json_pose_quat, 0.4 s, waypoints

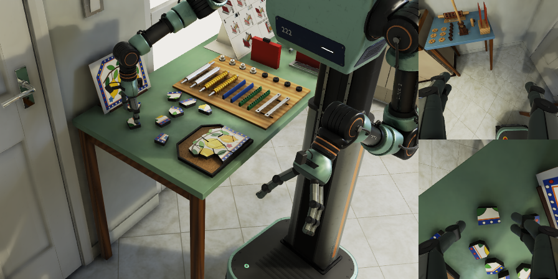R 330 -563 57, 0 1 -100, -32 -95 0, 80, tips 0 -49 145, 12 48 147, -12 48 147. L 471 248 299, 71 1 -70, -6 -100 -8, 126, tips 0 75 145, 12 -74 147, -12 -74 147. Base. Camera 1134 708 1130, -53 -57 -63, -74 67 2
{"right": {"position": [0.330, -0.563, 0.057], "rotation": [0.003, -0.987, 0.161, 0.003], "gripper": 0.080, "thumb": [0.000, -0.049, 0.145], "index": [0.012, 0.048, 0.147], "middle": [-0.012, 0.048, 0.147]}, "left": {"position": [0.471, 0.248, 0.299], "rotation": [0.023, -0.921, 0.044, -0.385], "gripper": 0.126, "thumb": [0.000, 0.075, 0.145], "index": [0.012, -0.074, 0.147], "middle": [-0.012, -0.074, 0.147]}, "base": [0.000, 0.000, 0.000]}

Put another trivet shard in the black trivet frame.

{"right": {"position": [0.330, -0.563, 0.029], "rotation": [-0.001, -0.987, 0.161, 0.001], "gripper": 0.066, "thumb": [0.000, -0.041, 0.145], "index": [0.012, 0.040, 0.147], "middle": [-0.012, 0.040, 0.147]}, "left": {"position": [0.470, 0.249, 0.299], "rotation": [0.022, -0.921, 0.044, -0.386]}}
